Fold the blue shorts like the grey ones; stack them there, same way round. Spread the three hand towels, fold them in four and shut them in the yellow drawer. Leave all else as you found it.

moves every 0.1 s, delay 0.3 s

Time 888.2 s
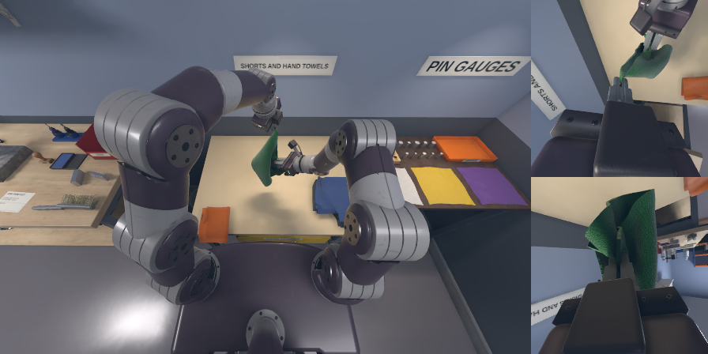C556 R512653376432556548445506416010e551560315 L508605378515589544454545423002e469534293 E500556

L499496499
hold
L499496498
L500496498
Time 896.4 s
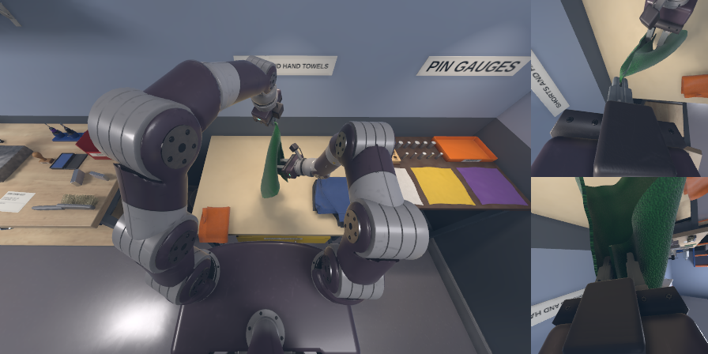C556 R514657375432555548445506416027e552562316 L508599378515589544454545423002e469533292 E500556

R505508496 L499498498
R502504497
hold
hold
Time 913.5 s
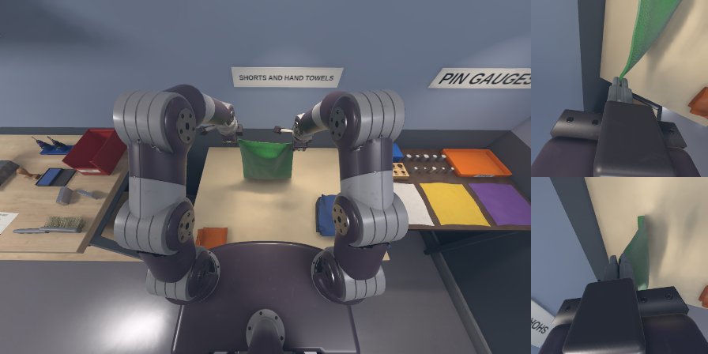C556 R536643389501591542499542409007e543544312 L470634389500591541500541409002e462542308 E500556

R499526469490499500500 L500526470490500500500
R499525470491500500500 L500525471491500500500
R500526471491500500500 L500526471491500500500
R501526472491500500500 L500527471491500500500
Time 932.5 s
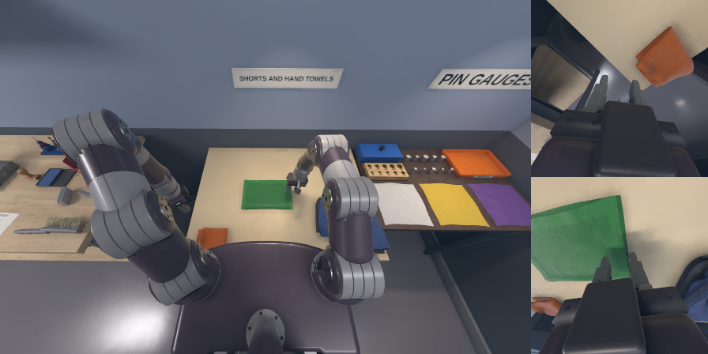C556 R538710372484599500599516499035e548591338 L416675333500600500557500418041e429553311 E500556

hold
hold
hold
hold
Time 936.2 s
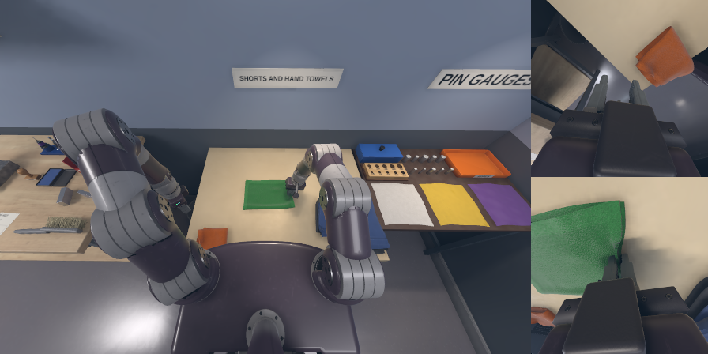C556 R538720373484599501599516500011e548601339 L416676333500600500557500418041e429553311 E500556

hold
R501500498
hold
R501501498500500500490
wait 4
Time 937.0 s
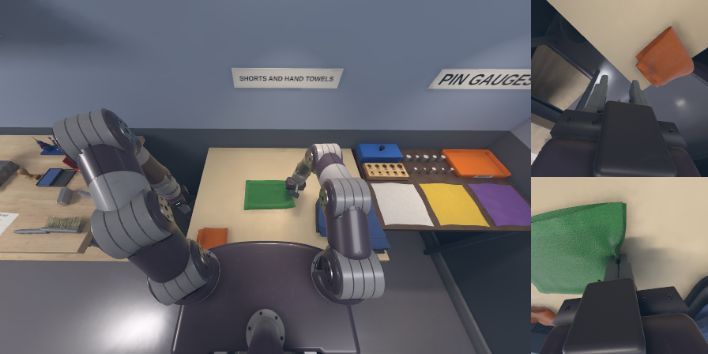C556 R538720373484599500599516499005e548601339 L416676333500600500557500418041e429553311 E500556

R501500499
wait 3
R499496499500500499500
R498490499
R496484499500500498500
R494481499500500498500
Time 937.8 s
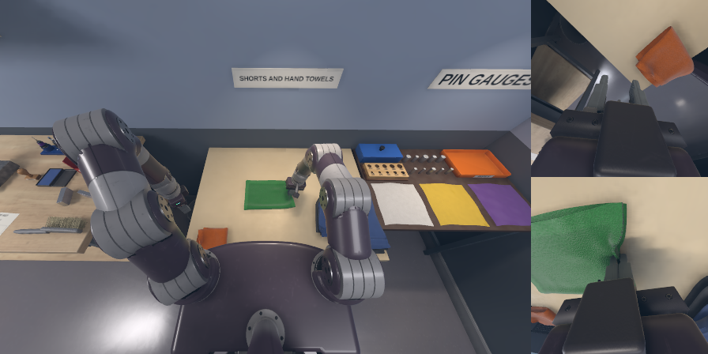C556 R538719373484599500599516499005e548601339 L416676333500600500557500418041e429553311 E500556

R491479499500500498500
R489480499500499498500
R487482499499500498500
R486483499499500497500
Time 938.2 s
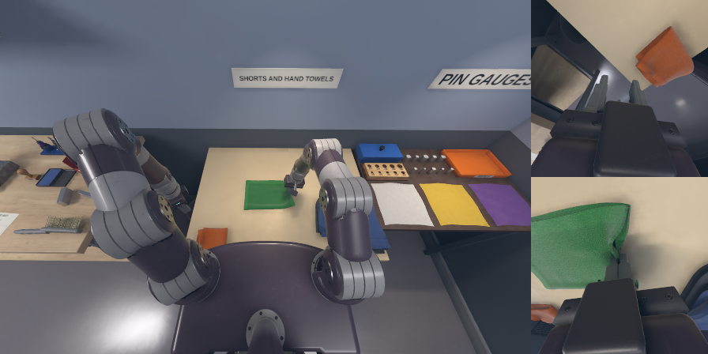C556 R536713373487599501599513500005e546596339 L416675333500600500557500418041e429553310 E500556

R486483499500500497500
R485484499500500498500
R485484499500500498500
R485485499500500497500
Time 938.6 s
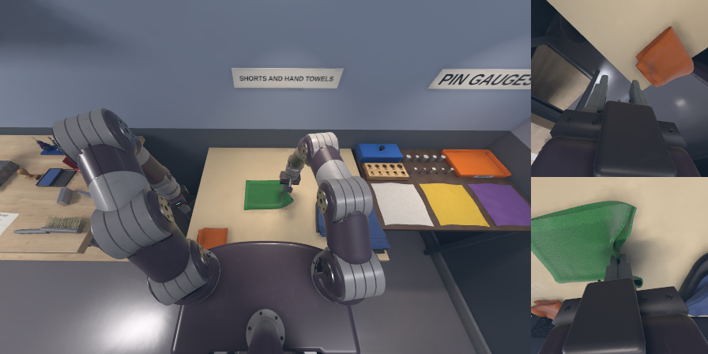C556 R530705373491600500600509500005e541589337 L416675333500600500557500418041e429553310 E500556

R486488499
R489491499500500498500
R495495499
hold
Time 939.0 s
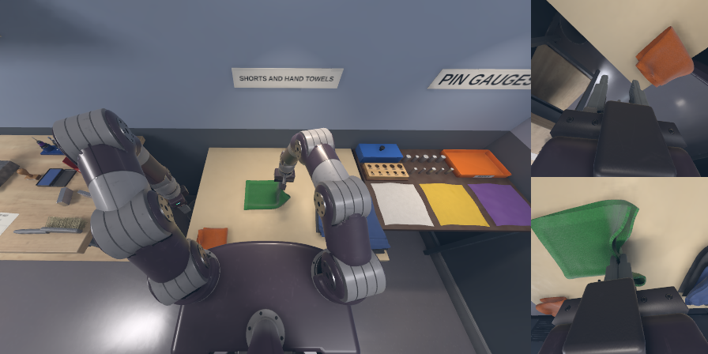C556 R524699373494600500600506500005e535584335 L416675333500600500557500418041e429553311 E500556

hold
hold
hold
hold
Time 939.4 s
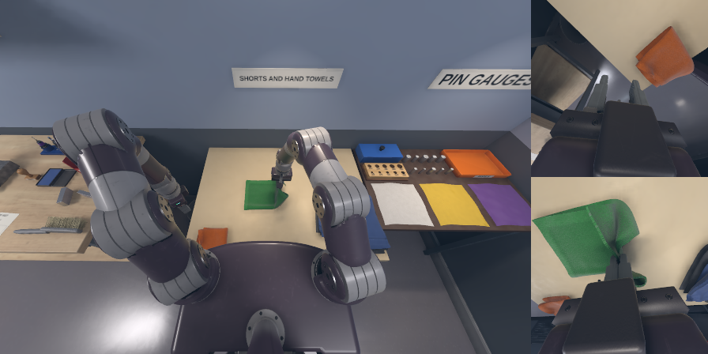C556 R521698373495600500600505500005e533583334 L416676333500600500557500418041e429553311 E500556

hold
hold
hold
hold
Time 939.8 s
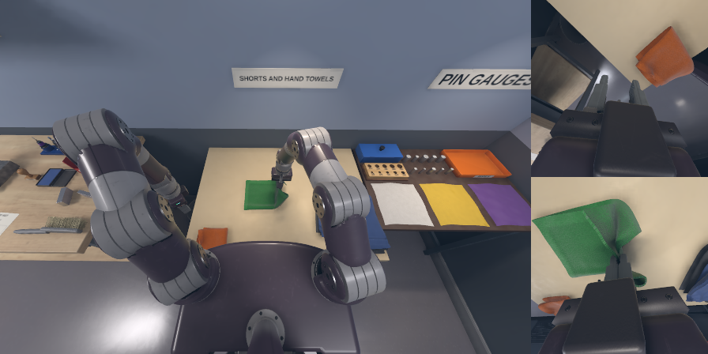C556 R521698373495600500600505500005e533583334 L416676333500600500557500418041e429553311 E500556

hold
hold
hold
hold
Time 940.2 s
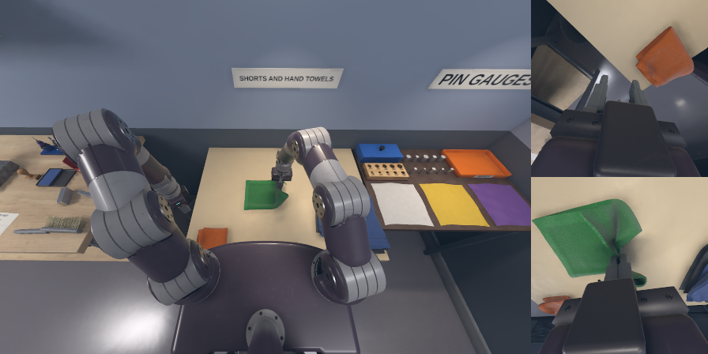C556 R521698373495600500600505500005e533583334 L416676333500600500557500418041e429553311 E500556

hold
hold
hold
hold
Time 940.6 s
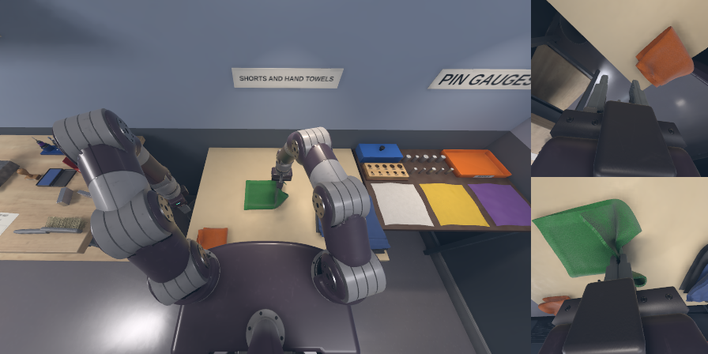C556 R521698373495600500600505500005e533583334 L416676333500600500557500418041e429553311 E500556

R496496499500500499500
R490493499500500498500
R484491499500501497500
R480492499500501496500
R478493499500500496500
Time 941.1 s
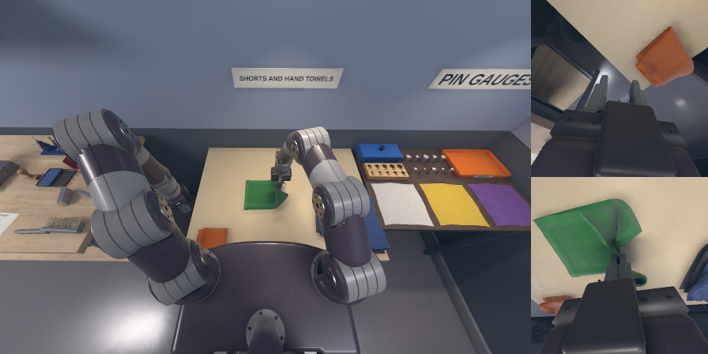C556 R520697373496600500600504500005e532582334 L416675333500600500557500418041e429553310 E500556

R477496499500500496500
R477500499500500497500
R477503498500500498500
R477506499500500498500
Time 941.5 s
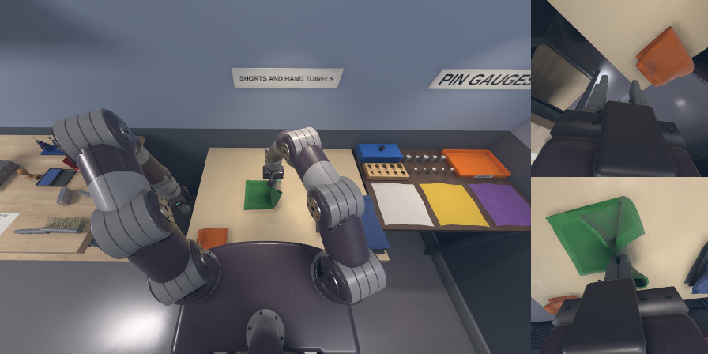C556 R512694373501600500600499500005e526582333 L416676333500600500557500418041e429553311 E500556

R477508499
R478510498500500498500
R480510499
R481513499500500498500
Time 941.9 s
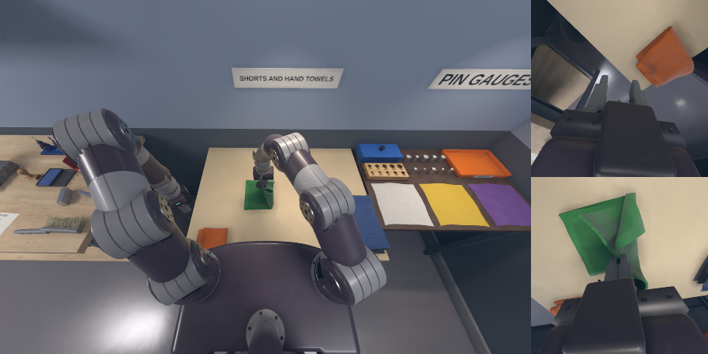C556 R501696373505600499600495499005e519586332 L416676333500600500557500418041e429553311 E500556

R481515499
R483517499501500498500
R484517499
R485518499501500499500
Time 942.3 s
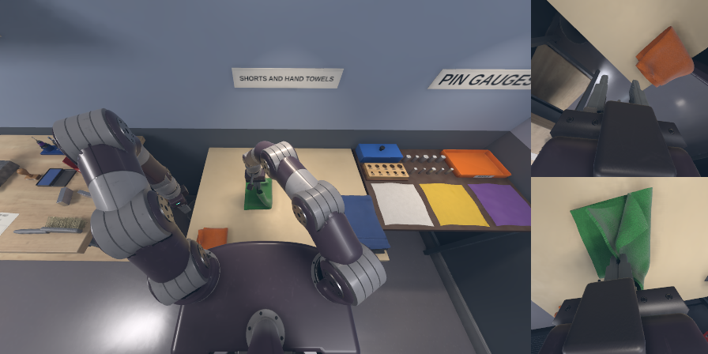C556 R493702373508600499600492499005e513593331 L416676333500600500557500418041e429553311 E500556

R486518498500500499500
R489516499
R492512499
hold
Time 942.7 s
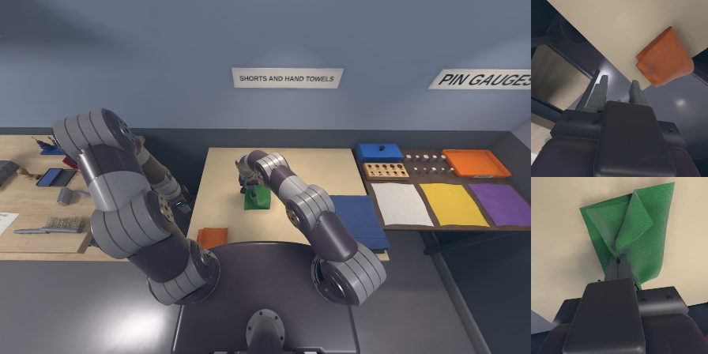C556 R485709373510599500599490499005e508604330 L416676333500600500557500418041e429553311 E500556

R499501499
R501499499
hold
hold
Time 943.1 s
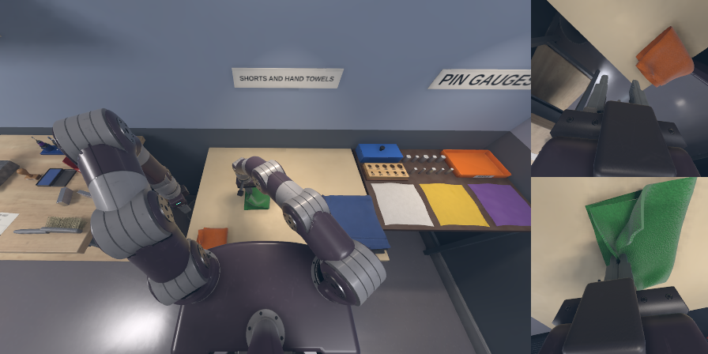C556 R482714373510599499599490500005e506611329 L416676333500600500557500418041e429553310 E500556

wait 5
R500499500506500494500
R499500500512499488500
R498499499513497486500
R498499499512497486500
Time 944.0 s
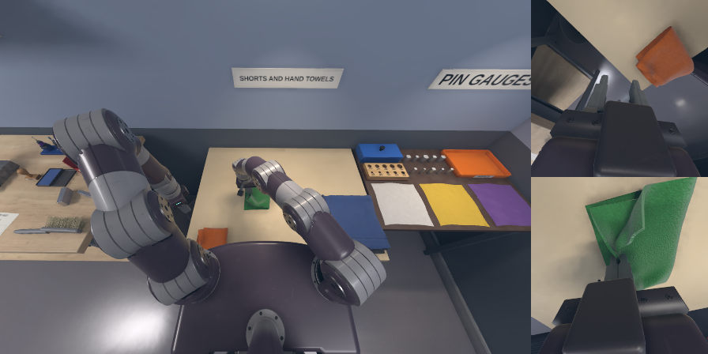C556 R482714373510599499599490500005e506611329 L416676333500600500557500418041e429553311 E500556

R499499500511497487500
R499498500509497489513
R499498499506498493500
R498498498502500497517
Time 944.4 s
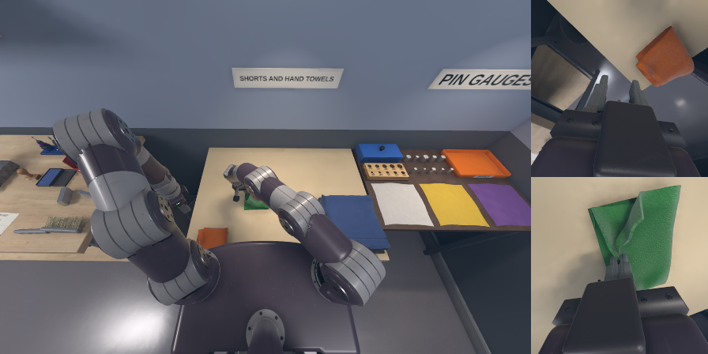C556 R482714373527595515596473499005e499614324 L416676333500600500557500418041e429553311 E500556

R495498498500500500500
R492498499500500502500
R489498499500500504500
R488496499500500505506
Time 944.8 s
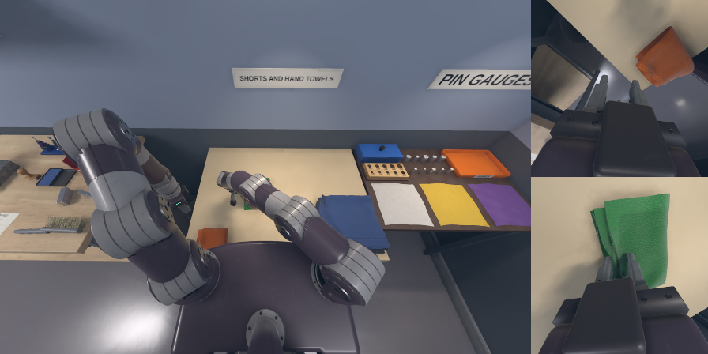C556 R481714373537590524593462499028e496618320 L416676333500600500557500418041e429553311 E500556

R489490499500500506500
R493485499500500507509
R499478498498500510500
R507476496495501511508
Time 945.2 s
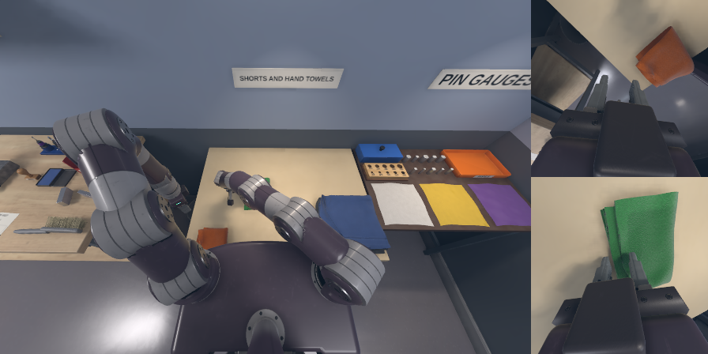C556 R476713373533591524594467499034e495618320 L416676333500600500557500418041e429553311 E500556

R512479495493501512500
R515486495492501512507
R519492496493501509500
R523497496494501507508
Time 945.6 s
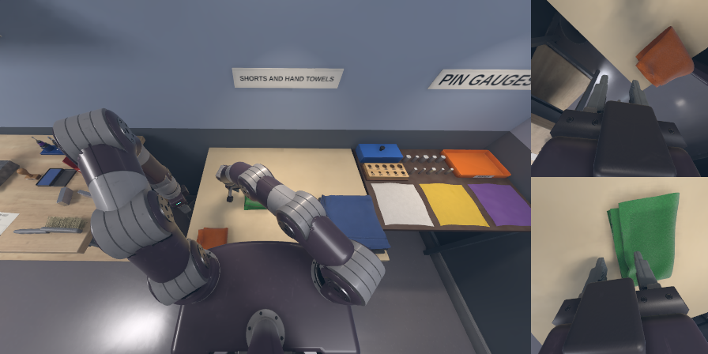C556 R475706373521595521598479499051e498604322 L417676333500600500557500418041e430553311 E500556

R526500495495501506500
R528501494495500505504
R526500495496500504500
R521500496497500503500
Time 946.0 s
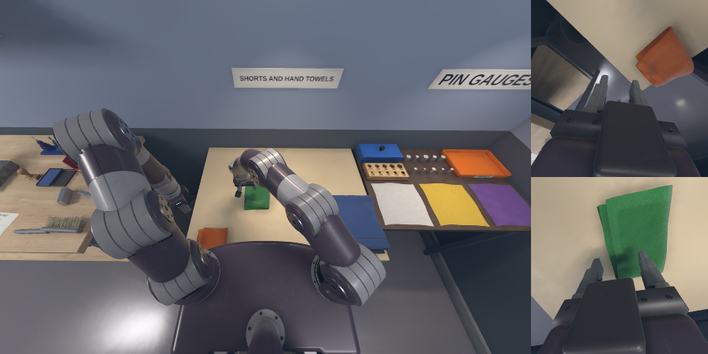C556 R482702371507599512600493499066e505594326 L416676333500600500557500418041e429553311 E500556

R512500497498500502500
hold
hold
hold
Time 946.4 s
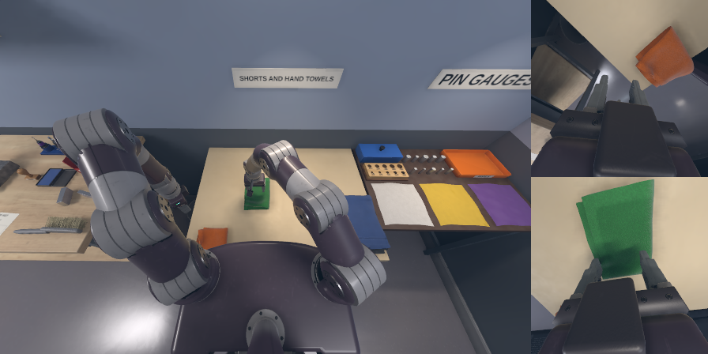C556 R492702369501600507600499499070e512590329 L416676333500600500557500418041e429553311 E500556

B496502500
B485507500
B471514500
B459519500
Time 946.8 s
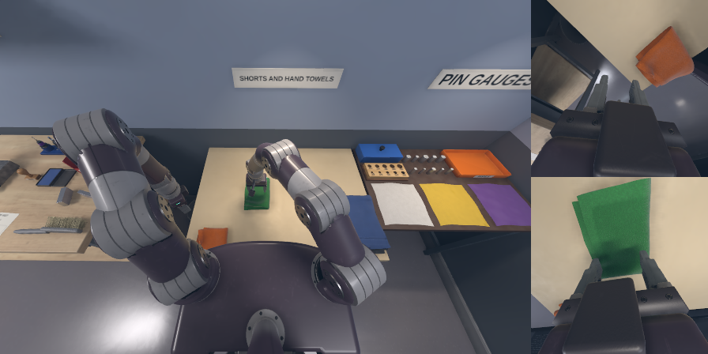C556 R493702369500600506600500499070e513589329 L416676333500600500557500418041e429553311 E500556

B455521500
B458519500
B469515500
B484507500
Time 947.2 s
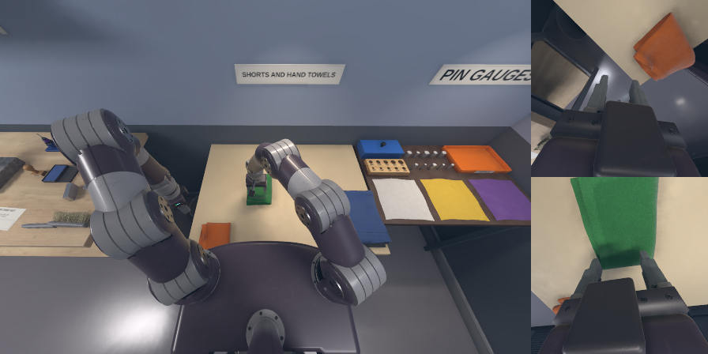C556 R492703368500600505600500499070e512589326 L416676331500600500557500418041e428553308 E500556

hold
hold
hold
hold
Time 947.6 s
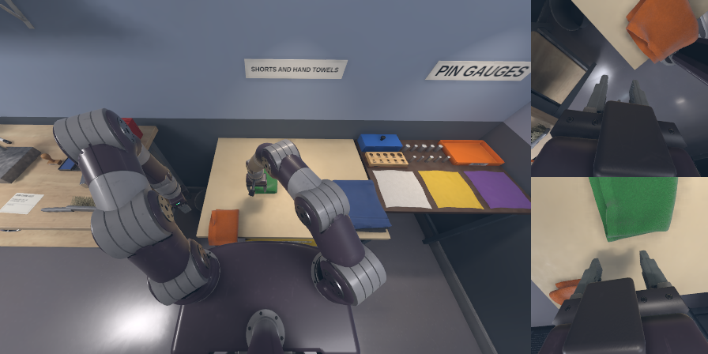C555 R494702371500600506600500499070e515590332 L417675335501600501557500418041e431553314 E500556

hold
hold
hold
hold
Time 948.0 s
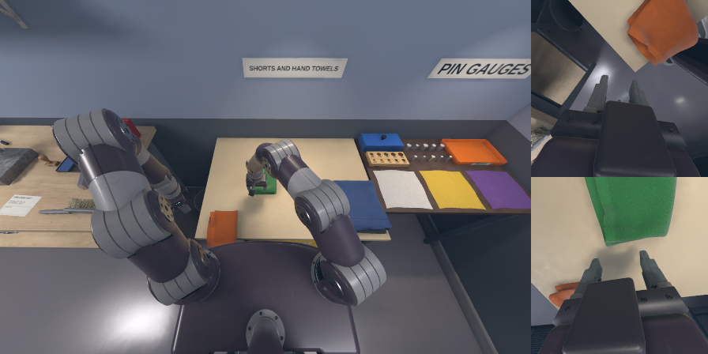C556 R492703369500600505600500499070e513589328 L416676333500600500557500418041e429553310 E500556

hold
hold
R506499507
R512500517501500500500
